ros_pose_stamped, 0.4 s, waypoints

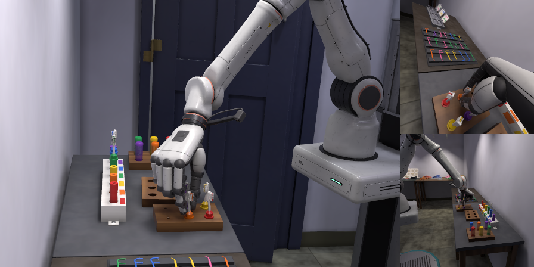R 620 80 57, -4 18 -98, 86 50 6, 4, tips 21 47 176, 22 83 178, 9 62 105, -14 57 94, -30 55 85. Base. Camera 1148 1167 588, -43 -86 -28, -90 44 6
pose: {position: {x: 0.6197, y: 0.0800, z: 0.0571}, orientation: {x: -0.494, y: -0.865, z: -0.067, w: 0.061}}
gripper: {position: 0.0038}
thumb: {thumb_x: 0.0211, thumb_y: 0.0473, thumb_z: 0.1764}
index: {index_x: 0.0224, index_y: 0.0827, index_z: 0.1783}
middle: {middle_x: 0.0092, middle_y: 0.0621, middle_z: 0.1054}
ring: {ring_x: -0.0138, ring_y: 0.0570, ring_z: 0.0941}
little: {little_x: -0.0300, little_y: 0.0551, little_z: 0.0849}
base: {forward: 0.0000, left: 0.0000, turn_left: 0.000}

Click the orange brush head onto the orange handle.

pose: {position: {x: 0.6197, y: 0.0800, z: 0.0572}, orientation: {x: -0.494, y: -0.865, z: -0.067, w: 0.061}}
gripper: {position: 0.0000}
thumb: {thumb_x: 0.0212, thumb_y: 0.0534, thumb_z: 0.1764}
index: {index_x: 0.0230, index_y: 0.0747, index_z: 0.1784}
middle: {middle_x: 0.0091, middle_y: 0.0621, middle_z: 0.1049}
ring: {ring_x: -0.0139, ring_y: 0.0569, ring_z: 0.0933}
little: {little_x: -0.0296, little_y: 0.0550, little_z: 0.0849}
base: {forward: -0.0002, left: -0.0002, turn_left: 0.000}
